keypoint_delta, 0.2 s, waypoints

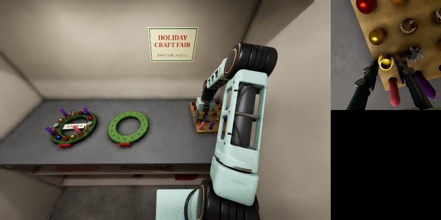R 246 669 557, 0 100 0, 100 0 1, 41. Base. Camera 726, 0 72 70, 100 0 0

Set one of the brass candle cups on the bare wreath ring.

R500500500523500500477500499 B500500500
